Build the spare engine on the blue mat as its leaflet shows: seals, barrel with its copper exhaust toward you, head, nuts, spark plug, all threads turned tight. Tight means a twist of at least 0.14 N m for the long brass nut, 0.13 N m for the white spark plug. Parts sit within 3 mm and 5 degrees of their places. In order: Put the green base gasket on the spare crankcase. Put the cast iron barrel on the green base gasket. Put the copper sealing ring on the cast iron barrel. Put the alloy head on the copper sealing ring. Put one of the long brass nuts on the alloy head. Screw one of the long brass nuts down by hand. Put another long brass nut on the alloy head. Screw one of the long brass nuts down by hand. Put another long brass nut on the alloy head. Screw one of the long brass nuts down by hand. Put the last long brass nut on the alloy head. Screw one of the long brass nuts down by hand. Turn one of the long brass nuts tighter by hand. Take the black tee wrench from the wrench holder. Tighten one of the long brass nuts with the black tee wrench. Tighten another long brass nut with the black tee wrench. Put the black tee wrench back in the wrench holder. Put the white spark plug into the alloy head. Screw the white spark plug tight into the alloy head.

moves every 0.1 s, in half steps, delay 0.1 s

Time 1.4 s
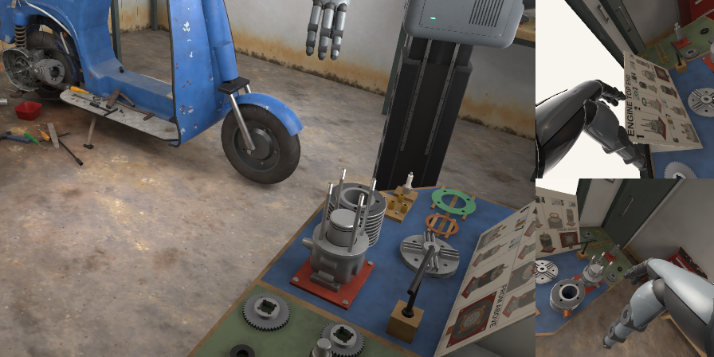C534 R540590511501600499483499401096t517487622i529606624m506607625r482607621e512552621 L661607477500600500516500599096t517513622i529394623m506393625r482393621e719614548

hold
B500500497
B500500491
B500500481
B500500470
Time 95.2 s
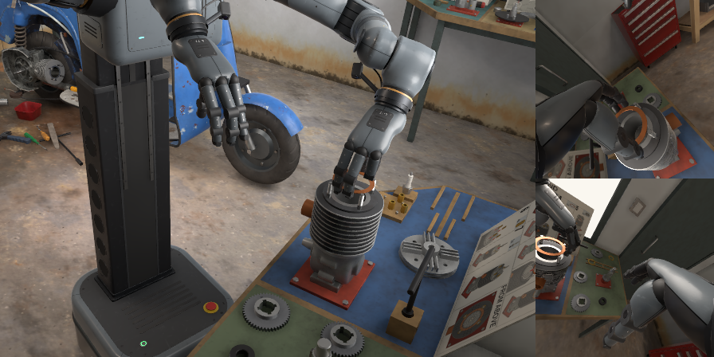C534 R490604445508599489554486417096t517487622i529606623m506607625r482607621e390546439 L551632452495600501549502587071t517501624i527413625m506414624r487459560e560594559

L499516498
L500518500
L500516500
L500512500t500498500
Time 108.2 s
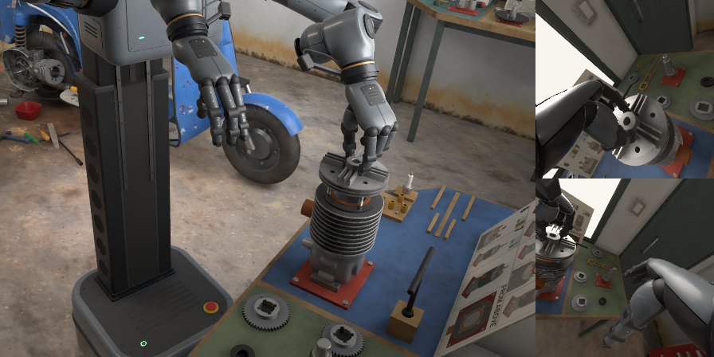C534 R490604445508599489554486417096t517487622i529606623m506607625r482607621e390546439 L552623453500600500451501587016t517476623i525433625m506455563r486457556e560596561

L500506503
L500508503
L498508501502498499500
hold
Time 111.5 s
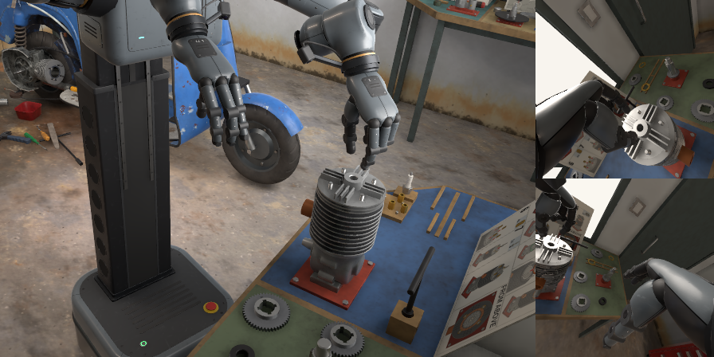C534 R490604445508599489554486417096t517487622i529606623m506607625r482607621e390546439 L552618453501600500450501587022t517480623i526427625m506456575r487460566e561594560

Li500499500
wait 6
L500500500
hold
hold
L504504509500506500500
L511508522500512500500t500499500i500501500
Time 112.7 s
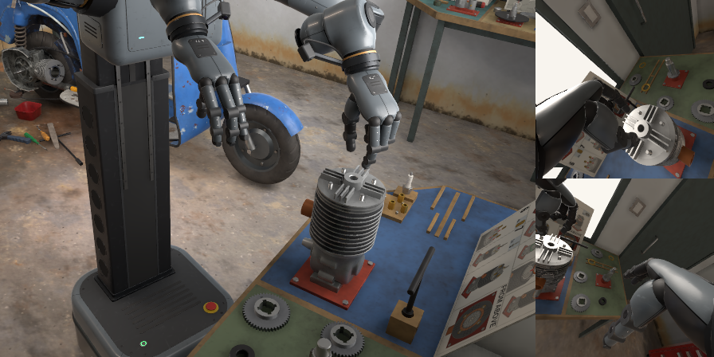C534 R490604445508599489554486417096t517487622i529606623m506607625r482607621e390546439 L552618453501600500451501587023t517481623i526426625m506456575r487460567e561594561

L522514543500522500500t500497500i500504499m500500499
L531520564500534503500t500499500i500502500m500500499e513488588
L540524580500542503500t500497500i500504500
L546528591501548502500t500490498i499510498m500500498r500500498
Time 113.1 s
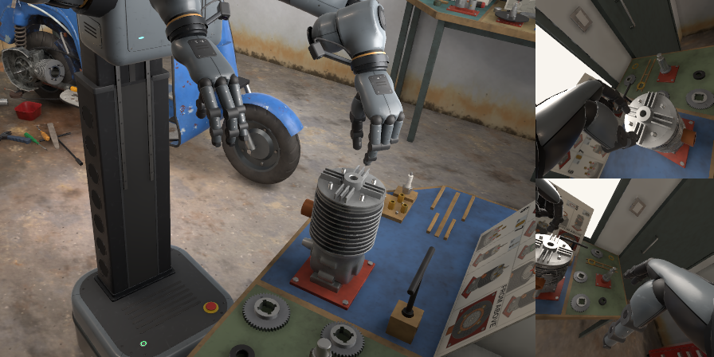C534 R490604445508599489554486417096t517487622i529606623m506607625r482607621e389546439 L558622464501600499469501595020t517479623i526429625m506456574r487460567e563592579

L546532595501550502500t500501500i500501500m500500501r500500501
L546532595500552503500t500494499i500506499m500500499r500500499
L547534592501552502500t499502501i500497501m500500501r500500501
L547536592501554502500t500498500i500502500
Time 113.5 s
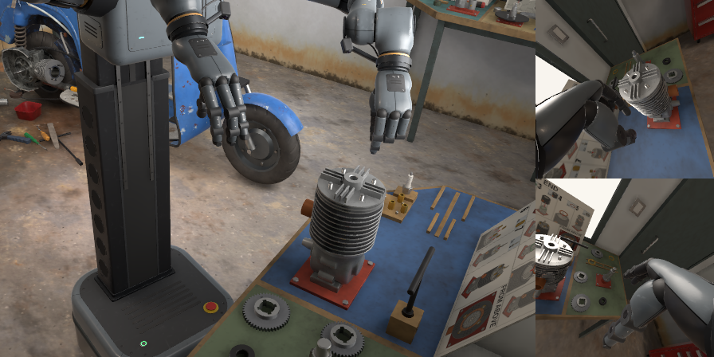C534 R490604445508599489554486417096t517487622i529606623m506607625r482607621e390546439 L568628485501600499507501600012t517474622i525435624m506456574r487460566e561584600

L544542585500554503500t500491498i499509497m500500498r500500498
L539552576500554503500t500500501i500499500m500500501r500500501
L532564566501556502500t500496500i500502500m500500499r500500499
L528572557501556502500t500503501i501495502m500500502r500500501
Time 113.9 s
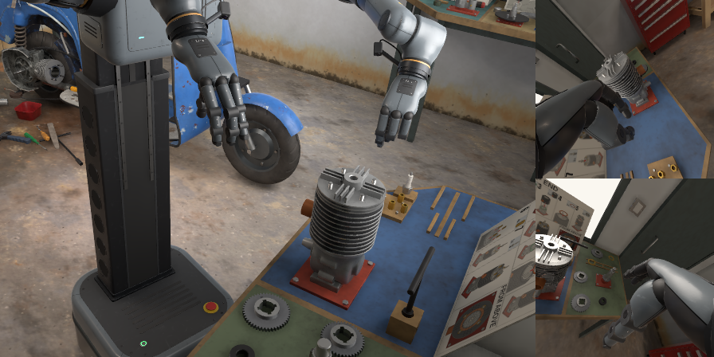C534 R490604445508599489554486417096t517487622i529606623m506607625r482607621e389546439 L577639503500600499546501589007t517471623i525438623m506456574r487460566e559585605

L521580544501554502500t500498500i500501500m500500501
L515586534503554500500t500502501i500498501r500500501
L510586523503550500500
L507578512500544500500i500498501
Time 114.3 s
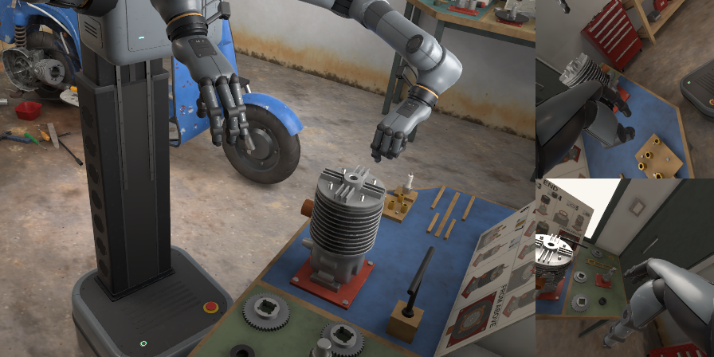C534 R490604445508599489554486417096t517487622i529606623m506607625r482607621e390546439 L581657512500600499578501563009t517471623i525436625m506456575r487460566e559595598

L502566506500534500500t500501500
L500552503502526499500
L498536501502518499500
L500520500500510497500
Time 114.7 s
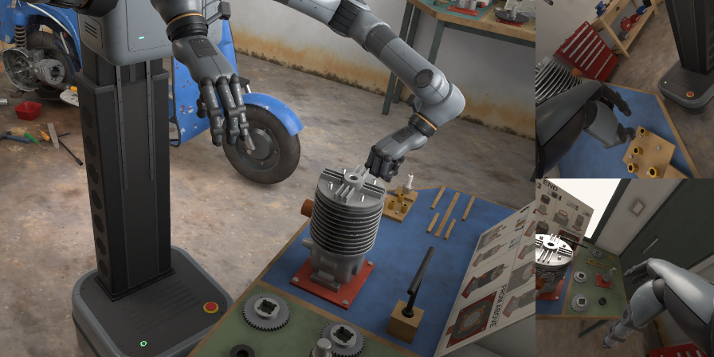C534 R490604445508599489554486417096t517487622i529606623m506607625r482607621e390546439 L582670513499600500591501542011t517473624i525435625m506456575r487460567e558602590

L500510500
L500502500500500500500
L500500500
L500500500
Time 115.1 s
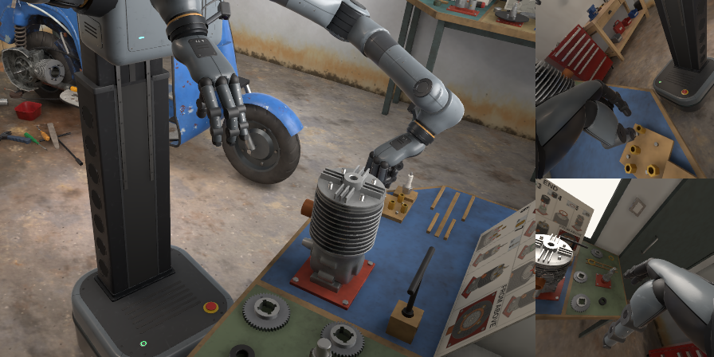C534 R490604445508599489554486417096t517487622i529606623m506607625r482607621e390546439 L582672513499600500592500539011t517473624i525434625m506456575r487460567e558602589

L500502500
L501512502
L502524503
L504536505
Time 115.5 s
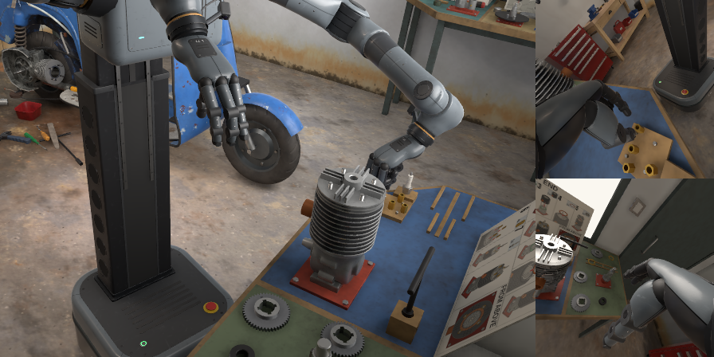C534 R490604445508599489554486417096t517487622i529606623m506607625r482607621e390546439 L582675514499600500592500540011t517473624i525434625m506456575r487460567e558603588

L504544505500502497500t500499500i500501500e498510487
L501538502t500495499i499505499m500500499r500500499
L500522500t500498500i500502500m500500501r500500501
L500508500m500500501r500500501
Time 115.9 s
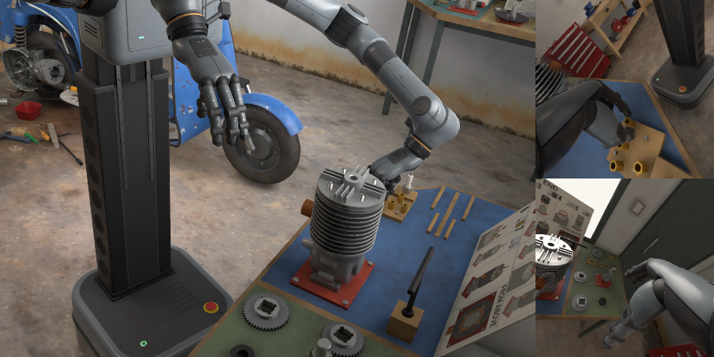C534 R490604445508599489554486417096t517487622i529606623m506607625r482607621e390546439 L583683514500600500592499539006t517470623i525438625m506456575r487460566e557605586

L500502500r500500501
Lt500501500
Lt500498500i500504500r500500499
Lt500495500i499506500m500500499
Li499506500
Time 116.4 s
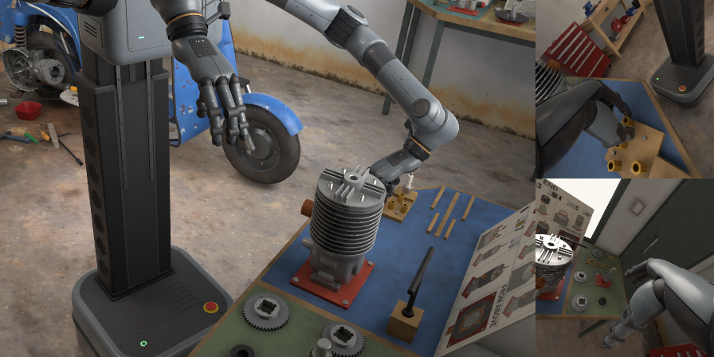C534 R490604445508599489554486417096t517487622i529606623m506607625r482607621e390546439 L583683514501600500592499539006t517470624i525439625m506456575r487460567e557606586

Lt500495500i499506500
Lt501498500i500503499
Lt501495498i500507497m500500499r500500499
Lt501490497i499510496m500500497r500500497
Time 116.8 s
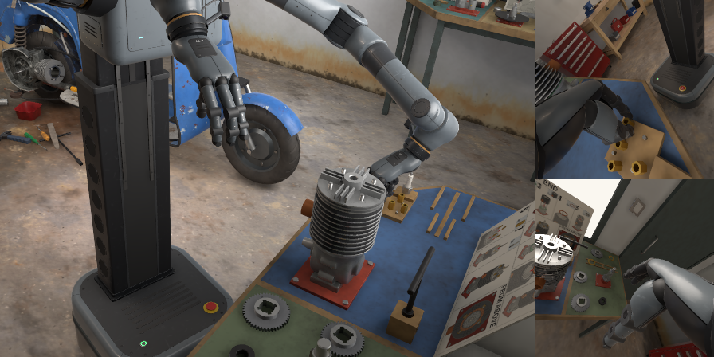C534 R490604445508599489554486417096t517487622i529606623m506607625r482607621e390546439 L583683514501600500592499539002t517467624i524442626m506456575r487460566e557606586

Li499510496
Lt502489497i499511496m500500497r500500497
Lm500500497r500500497
L500498500m500500497r500500497
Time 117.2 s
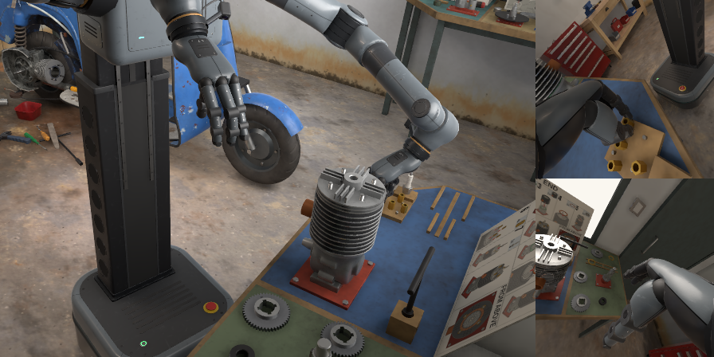C534 R490604445508599489554486417096t517487622i529606623m506607625r482607621e390546439 L583683514501600500592499539000t515466623i524443625m506456571r487460563e557606586

L500496500m500500497r500500497
L500494500
L500494500m500500497r500499497
hold
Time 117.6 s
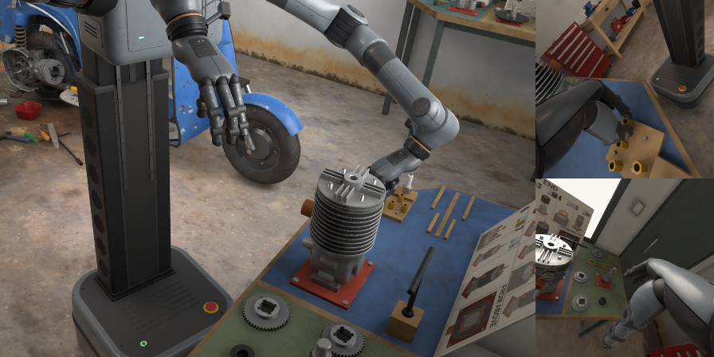C534 R490604445508599489554486417096t517487622i529606623m506607625r482607621e390546439 L583682514501600500592499539000t515466623i524443625m506456568r487460559e557605586

Lt503489497m500500497
Lm500499498r500499499
hold
hold
Rt505503501i500502499
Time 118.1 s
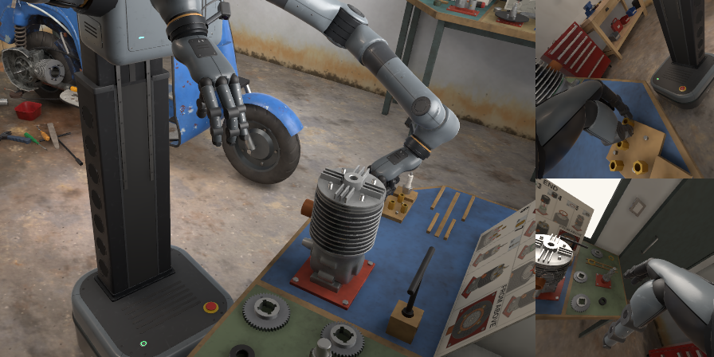C534 R490604445508599489554486417096t517487622i529606623m506607625r482607621e390546439 L583682514501600500592499539000t516466623i524443625m506455564r487458557e557605586

Rt534523502i501509496m500508499r500503499
Rt557553490i503525486m500520496r499512495
Rt552579469i504534476m500537484r498524488
Rt515588454i503527478m500534480r497527484
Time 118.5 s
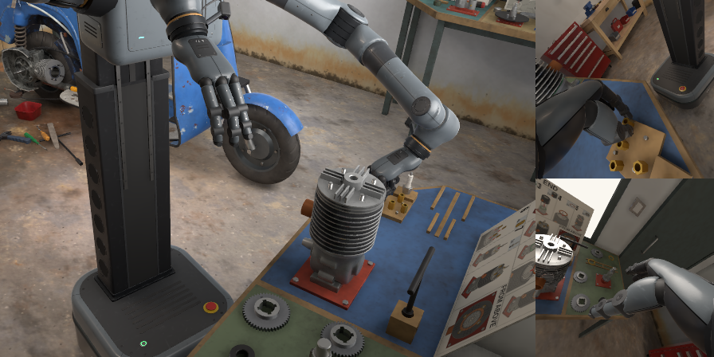C534 R490604445508599489554486417077t575536613i532629611m506630619r481620616e390546439 L583682514501600500592499539001t516466623i524443625m506455564r487458557e557605586

Rt487565462i502514486m500518487r498523482
Ri501505493m500509491r499513488
Rt492508496i500499501m500503497
Rt496494507i497479518m500481513r501494506
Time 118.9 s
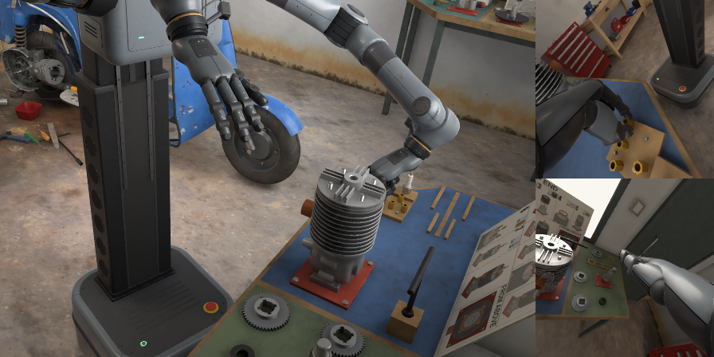C534 R490604445508599489554486417030t565599575i533641599m506651603r478643598e390546439 L583682514501600500592499539001t516466623i524443625m506455564r487458557e557605586

Rt492480513i494447529m500433520r505454522
Rt480468512i492425522m500402488r508412504
Rt469459502i493431506m500421459r507412465
Rt469463493m500463458r504448448
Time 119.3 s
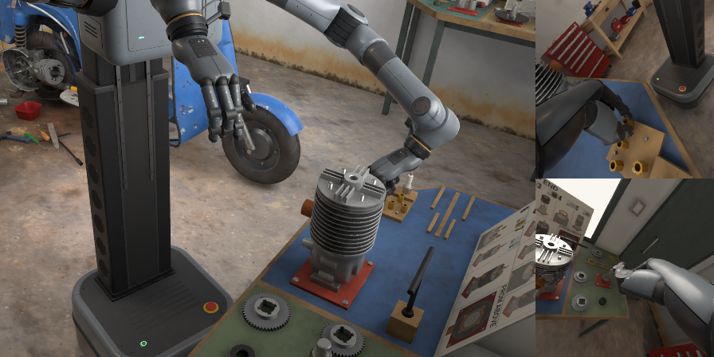C534 R490604445508599489554486417000t545569589i525566628m506552599r486555603e390546439 L583682514501600500592499539001t516466623i524443625m506455564r487458557e557605586

Rt481478493
Rt490491494i500496499m500498493 Lt504489497m500500499r500499499
Rt492496496i500504501m500499495r500500496
Rt492497495i500504501m500500496 L500494500
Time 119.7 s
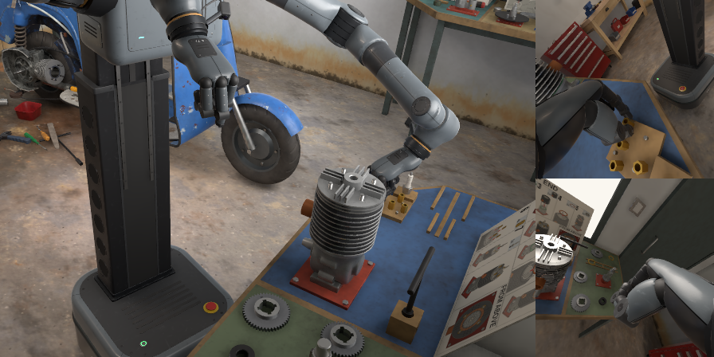C534 R490604445508599489554486417000t535548586i523538620m506544577r487540568e390546439 L583682514501600500592499539001t516466623i524443625m506455563r486457556e557605586

Rt492497495i501507503 L500480500
Rt492496496i501511505 L500458500500490500500
Rt493496496 L500432503500472500500
Rt493496495 L498416501501458502500
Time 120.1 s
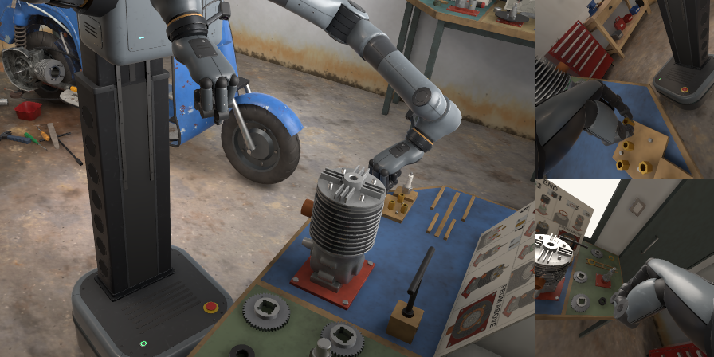C534 R490604445508599489554486417000t535547586i522534617m506544575r487541567e390546439 L583673514501600500588499548001t517466624i524443625m506455563r486457556e558601592

Rt493495496 L498410494500452503500
Rt493495495 L493414480498450501500e502452549
Rt493495496i501513506 L487426462500450500500e502456533
Ri501508503 L482434446500450500500
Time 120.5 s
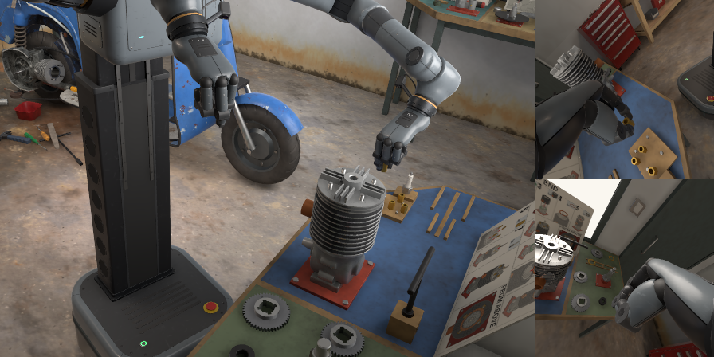C534 R490604445508599489554486417000t529542582i523545623m506544575r487541567e390546439 L581655510501600500564499577001t517466624i524443625m506455563r486457556e558592602

Rt498500498 L477444432500450500500
Rt498501498i500502501 L472448423500448500500
Rt498501498i500501501 L471450422498450501500
Rt498501499 L470450420498450501500
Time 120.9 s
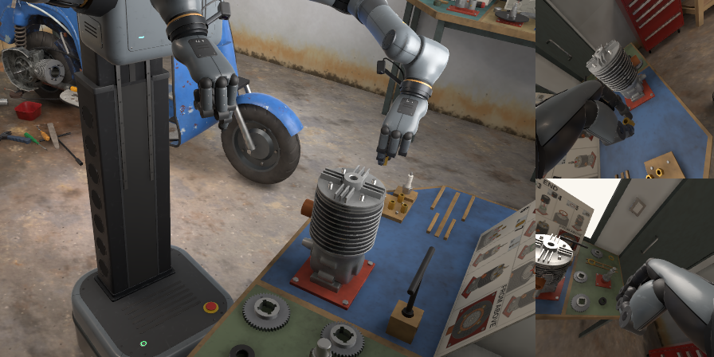C534 R490604445508599489554486417000t526542581i524550625m506544575r487541567e390546439 L576643494500600500531500595001t517466624i524443625m506455563r486457556e560589600

Rt498501499i500498499 L472450419500448500500
L472450419499448498500
Rt499501499 L472450419499450498500
L473450420499450498500
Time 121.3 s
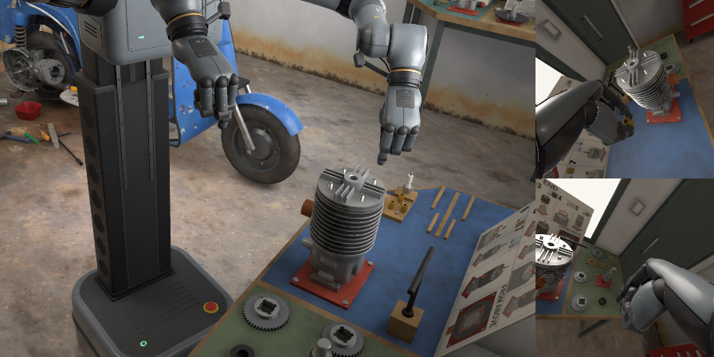C534 R490604445508599489554486417000t524543581i524548624m506544575r487541567e390546439 L570632476499600500493500600001t517466624i524443625m506455563r486457556e562590589

Rt499501499i500499500 L473452420500450500500
L474458429502454499500
Rt500501500 L477464440500460497500
L484480455499464498500
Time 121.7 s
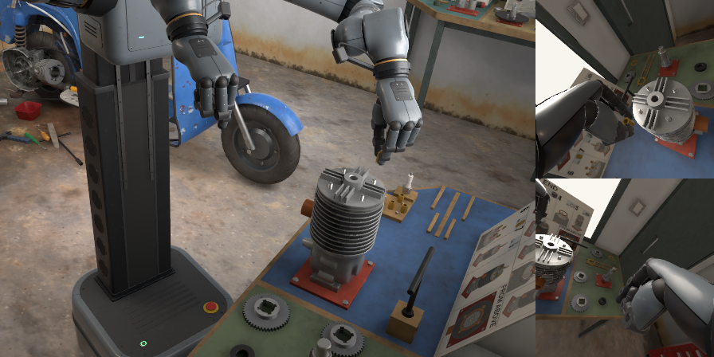C534 R490604445508599489554486417000t523544580i523547624m506544575r487541567e390546439 L564622461499600500460500591001t517466624i524443625m506455563r486457556e563593572

L490504470499468498500
L494518485500474500500
L498518494500484500500
L499514498499492498500
